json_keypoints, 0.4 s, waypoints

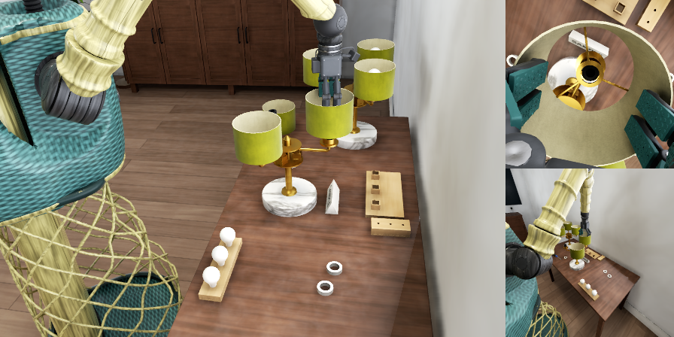R 725 -346 360, 0 0 -100, -48 -87 0, 97. Base. Camera 0 -1370 937, 35 77 -53, 89 -46 -7
{"arm": {"points": [725.1, -345.3, 480.1, 753.5, -294.5, 359.8, 696.6, -397.2, 360.3]}, "base": [0.0, 0.0, 0.000]}

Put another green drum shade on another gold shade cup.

{"arm": {"points": [727.3, -347.0, 472.0, 755.8, -295.4, 351.7, 698.0, -399.7, 352.3]}, "base": [0.3, 0.0, 0.001]}
